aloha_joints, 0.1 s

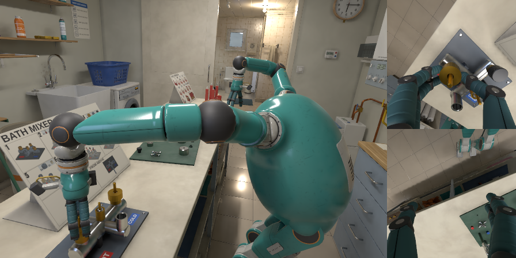R joints 138 93 -81 130 123 -96 -20, 345 -239 201, 0 -1 -100, 4 100 -1, 126, tips 0 -75 146, 12 74 147, -12 74 147. L joints 94 122 -89 70 -67 84 -64, 302 728 95, -3 3 -100, 85 -53 -4, 31, tips 0 24 145, 12 -25 146, -12 -24 146. Torso joints 401. Base. Camera -151 974 501, 50 -80 -33, -84 -54 5
[1.646, 2.125, -1.561, 1.220, -1.177, 1.458, -1.112, 0.24, 0.000, 0.024, 0.145, 0.012, -0.025, 0.146, -0.012, -0.024, 0.146, 2.405, 1.624, -1.412, 2.273, 2.143, -1.682, -0.346, 1.00, 0.000, -0.075, 0.146, 0.012, 0.074, 0.147, -0.012, 0.074, 0.147, 0.401, 0.000, 0.000, 0.000]

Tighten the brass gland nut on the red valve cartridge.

[1.643, 2.142, -1.564, 1.238, -1.166, 1.431, -1.620, 0.13, 0.000, 0.002, 0.136, 0.012, -0.007, 0.141, -0.012, -0.006, 0.140, 2.406, 1.623, -1.412, 2.272, 2.143, -1.682, -0.345, 1.00, 0.000, -0.075, 0.146, 0.012, 0.074, 0.147, -0.012, 0.074, 0.147, 0.401, 0.000, 0.000, 0.000]
